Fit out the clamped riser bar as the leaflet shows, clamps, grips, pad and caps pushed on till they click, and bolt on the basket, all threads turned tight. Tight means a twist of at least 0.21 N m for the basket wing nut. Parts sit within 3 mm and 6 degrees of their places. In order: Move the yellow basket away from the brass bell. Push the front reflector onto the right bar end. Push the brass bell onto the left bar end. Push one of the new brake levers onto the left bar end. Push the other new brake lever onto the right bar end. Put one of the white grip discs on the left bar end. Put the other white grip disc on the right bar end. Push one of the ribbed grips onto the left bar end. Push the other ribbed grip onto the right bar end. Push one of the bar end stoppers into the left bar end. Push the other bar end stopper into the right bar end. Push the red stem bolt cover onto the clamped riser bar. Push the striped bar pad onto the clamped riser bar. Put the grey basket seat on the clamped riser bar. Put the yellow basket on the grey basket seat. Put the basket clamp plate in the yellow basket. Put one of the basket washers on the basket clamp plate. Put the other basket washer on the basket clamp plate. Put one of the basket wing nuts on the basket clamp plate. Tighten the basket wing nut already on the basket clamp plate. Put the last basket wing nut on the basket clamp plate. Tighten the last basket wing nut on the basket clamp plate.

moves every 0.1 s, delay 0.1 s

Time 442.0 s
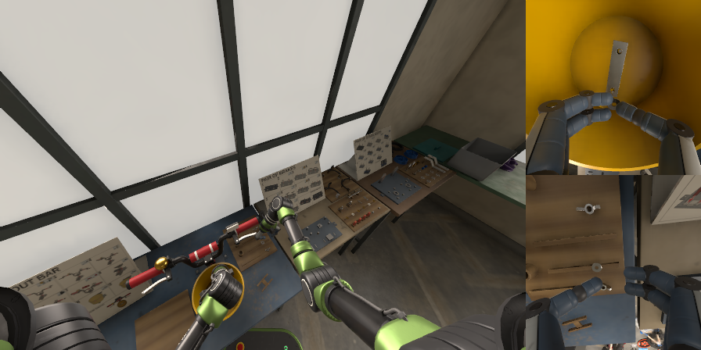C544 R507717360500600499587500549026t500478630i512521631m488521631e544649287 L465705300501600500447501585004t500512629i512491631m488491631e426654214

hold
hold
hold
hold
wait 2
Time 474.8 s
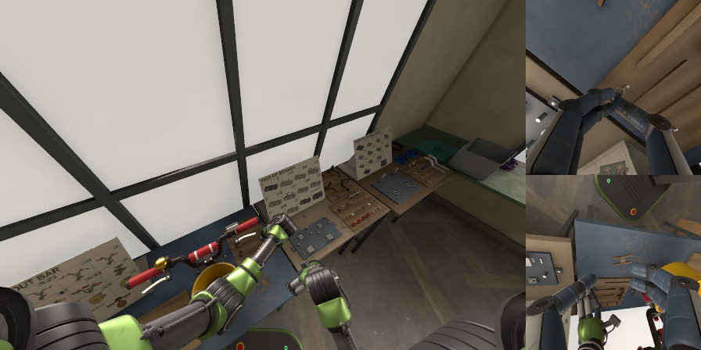C544 R532690303465593510433482427060t500460645i512537646m488537646e569652205 L510718351505600499407505537000t500507644i512493646m488496645e471651277

Rt500482497i500521497m500522497
Ri500510498
hold
Rt500503499i500497499m500497499 L499497499500502500500
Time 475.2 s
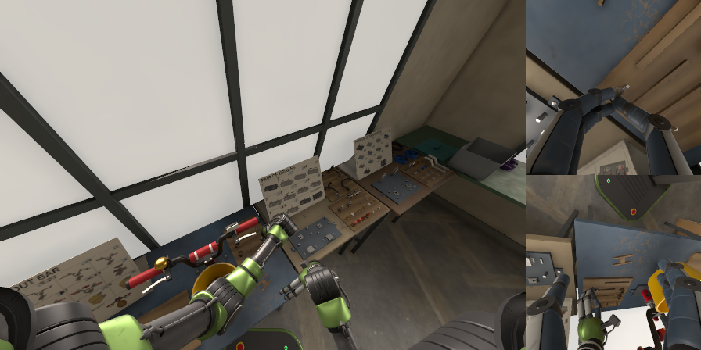C544 R532690303465593510433482427126t500427646i512572647m488572647e569652205 L510718351505600499407505537000t500507644i512493646m488496645e471651277

Rt500512500i500488500m500488500 L500485496503509502500
Rt500512500m500488500 L500471492507518505500
Rt500512500i500489500m500489500 L501458488510525506500
Rt500511500i500489500m500489500 L499450485511528507500
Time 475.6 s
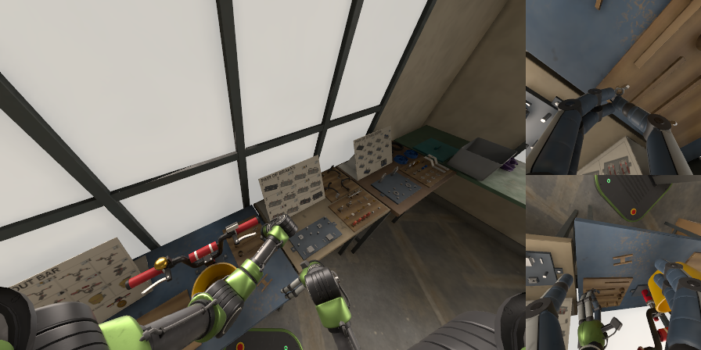C544 R532690303465593510433482427111t500435646i512564647m488563647e569652205 L510715350503600501410503544000t500507644i512493646m488496645e470652275

Rt500511500i500489500m500489500 L498446483512529505500
Rt500511500i500489500m500489500 L496444483512528502500
Rt500511500i500489500m500489500 L494443482512526499500
Rt500511500i500489500m500489500 L492443481511525497500
